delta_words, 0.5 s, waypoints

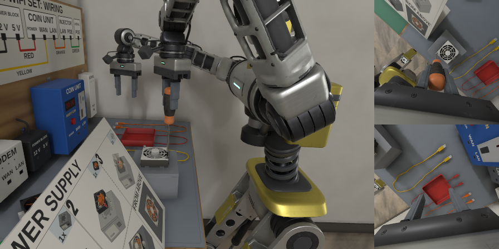R -227 213 914, 0 100 0, -94 0 33, 59. L -36 164 619, 0 100 0, -56 0 83, 29. Base. Camera 447, 2 34 94, 100 -6 0

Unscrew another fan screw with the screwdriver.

R right 0 L left 1 near 1 cw 69 close 29
